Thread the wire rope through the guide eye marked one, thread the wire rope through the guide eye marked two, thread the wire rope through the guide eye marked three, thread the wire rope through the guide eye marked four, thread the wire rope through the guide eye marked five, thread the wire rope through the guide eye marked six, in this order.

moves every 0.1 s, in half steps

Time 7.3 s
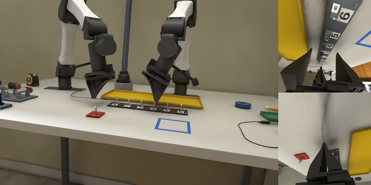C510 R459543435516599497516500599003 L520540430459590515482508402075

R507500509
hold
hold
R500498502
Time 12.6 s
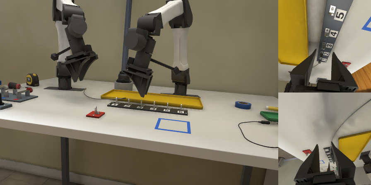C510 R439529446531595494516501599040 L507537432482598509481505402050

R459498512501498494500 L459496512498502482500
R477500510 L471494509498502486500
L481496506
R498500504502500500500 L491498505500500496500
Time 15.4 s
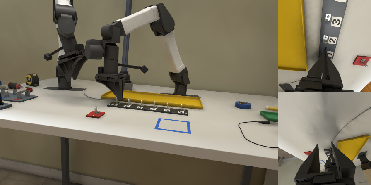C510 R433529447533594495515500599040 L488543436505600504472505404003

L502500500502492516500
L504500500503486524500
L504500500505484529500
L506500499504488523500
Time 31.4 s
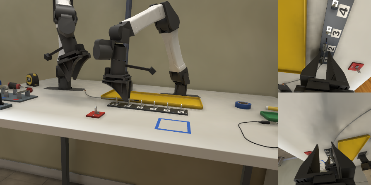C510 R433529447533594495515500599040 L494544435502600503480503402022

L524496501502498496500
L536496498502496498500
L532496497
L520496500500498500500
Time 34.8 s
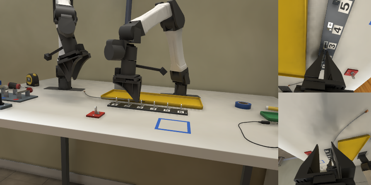C510 R433529447533594495515500599040 L503543433502600505480505402010

L477500504
hold
hold
hold
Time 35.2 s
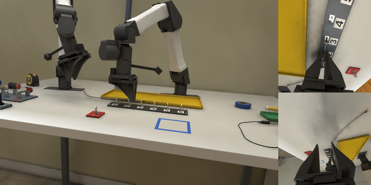C510 R433529447533594495515500599040 L500543434504600505481505402010

L500502500500500498495
hold
hold
hold
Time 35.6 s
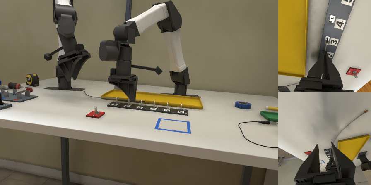C510 R433529447533594495515500599040 L500544434504600505481506402002

L506498497498500500500
L525496493498500502500
L539496494
L543496493
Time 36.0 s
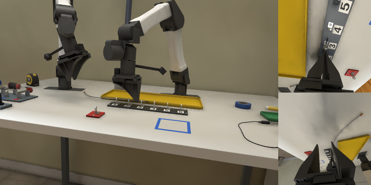C510 R433529447533594495515500599040 L505543433503600504481505402002

L531498495
hold
L514498498498500498521
hold
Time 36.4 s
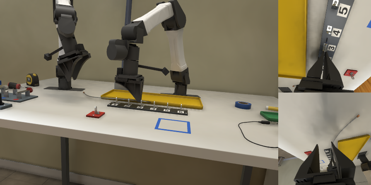C510 R433529447533594495515500599040 L506543432502600504480504402004

hold
hold
hold
L512498501
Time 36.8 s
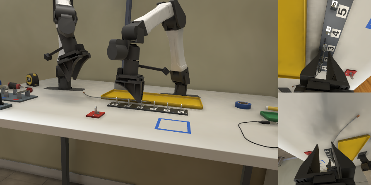C510 R433529447533594495515500599040 L506543432502600503480504402023

hold
hold
hold
hold
L526496499500494496500
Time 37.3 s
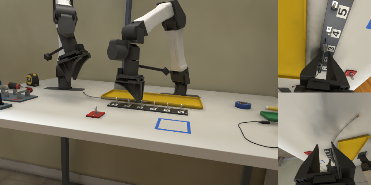C510 R433529447533594495515500599040 L507543432502600504481504402023

L539496496502492498500
L534496498502492498500
L520496500
L510498503500498500500
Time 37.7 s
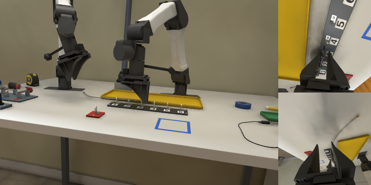C510 R433529447533594495515500599040 L512543432503600505485505401023

L506498503
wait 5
L500500500
L496502502500500500483
hold
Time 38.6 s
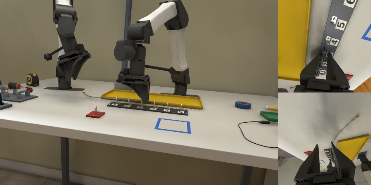C510 R433529447533594495515500599040 L512543432503600505485505401015

hold
L500502500500500500497
hold
L498502502500500500504
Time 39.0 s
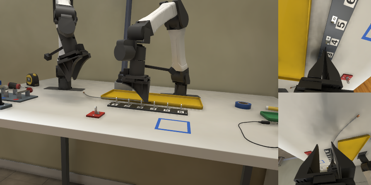C510 R433529447533594495515500599040 L512543432503600504485505401002

L500502500
L506502497501506494500
L511502495501510490500
L517500492499508492500
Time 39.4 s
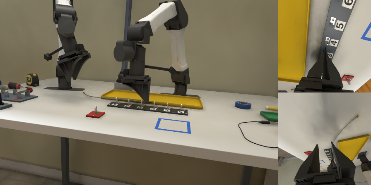C510 R433529447533594495515500599040 L513543431506600505483506402002

L521498492498504498500
L527500493498500500500
L531500493
L521500494
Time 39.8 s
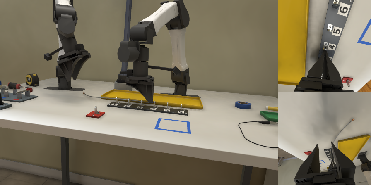C510 R433529447533594495515500599040 L517543430507600504482505402002

hold
hold
L506498497
L506498497498500498508
L500498498
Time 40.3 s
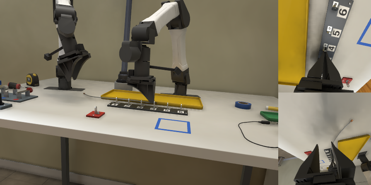C510 R433529447533594495515500599040 L518543430506600504481505402002

L494500497
L494500497
L490502499500502498500
L475504505502502500500
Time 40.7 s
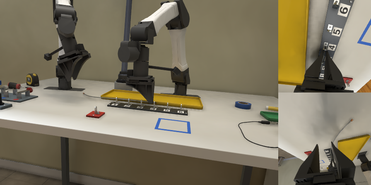C510 R433529447533594495515500599040 L516544431507600505481506402010

L463504508502500504500
L467504509
L477502504502500502500
L486502501
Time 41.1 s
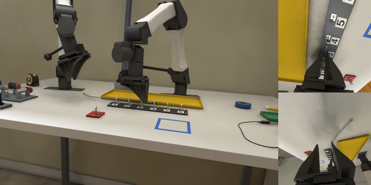C510 R433529447533594495515500599040 L511544432505600506481507402010

L490502499500500502500
hold
L492502499500500504495
hold
hold
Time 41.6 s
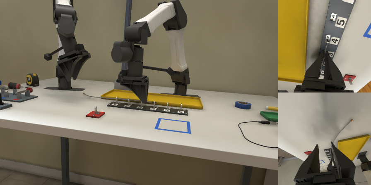C510 R433529447533594495515500599040 L511544432505600506482507402010

L492502501
L498502500
L517500496498500502500
L533498493
L545496491
L556496488498500496500
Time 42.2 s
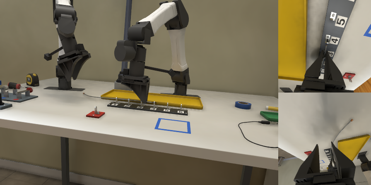C510 R433529447533594495515500599040 L511544432499600506481505402010

L558494486
L558494486496498483513
hold
L551492491
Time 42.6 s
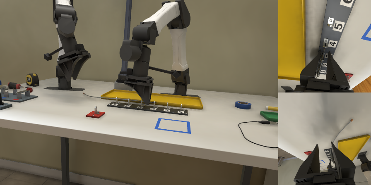C510 R433529447533594495515500599040 L515545430498600505482504402023

hold
hold
hold
hold
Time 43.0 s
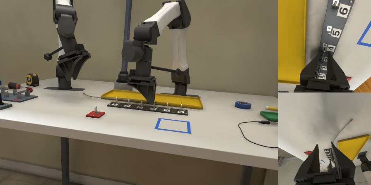C510 R433529447533594495515500599040 L518544430502600504482505402023

L504496502
L481498508500502496500
L461500512502500496487
L455502509
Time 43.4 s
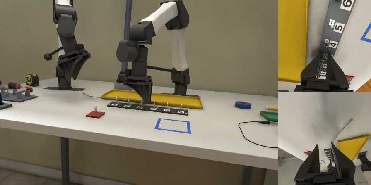C510 R433529447533594495515500599040 L513544432503600506481506402011

L471504505
L486502502
hold
hold
